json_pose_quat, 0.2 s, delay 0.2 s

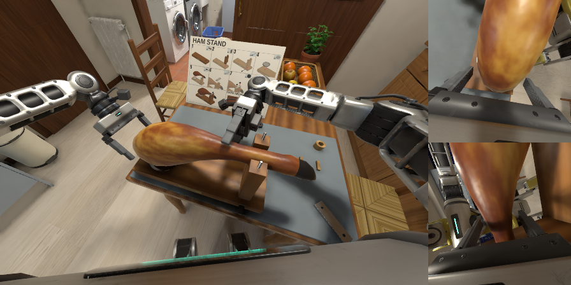R 319 -60 968, -81 54 -22, 17 -15 -97, 79. L 417 197 887, -36 -53 -77, -90 40 15, 110. Base. Head -5 53. Camera 114 -7 1266, 60 -5 -80, -9 -100 0
{"right": {"position": [0.319, -0.060, 0.968], "rotation": [0.546, -0.694, -0.359, 0.303], "gripper": 0.079}, "left": {"position": [0.417, 0.197, 0.887], "rotation": [0.319, 0.535, -0.773, 0.121], "gripper": 0.110}, "base": [0.000, 0.000, 0.000], "head": [-0.089, 0.925]}

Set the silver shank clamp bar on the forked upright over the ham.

{"right": {"position": [0.379, -0.099, 0.997], "rotation": [0.456, -0.768, -0.376, 0.245], "gripper": 0.046}, "left": {"position": [0.403, 0.244, 0.962], "rotation": [0.259, 0.588, -0.755, 0.133]}}
